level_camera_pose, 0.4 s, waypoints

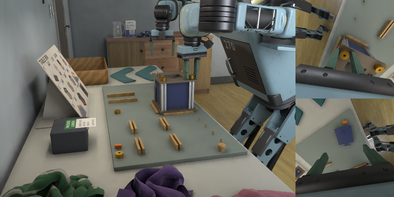R 71 252 1467, -1 100 -1, 99 1 -11, 98. L 170 279 1101, 0 100 0, -91 0 -41, 33. Base. Camera 449, -1 32 95, 100 2 0
R518563617499600499599501489098 L543570525500600500409500459033 B500500500

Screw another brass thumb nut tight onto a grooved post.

R518563617499600500599501488098 L542570525500600500480500402033
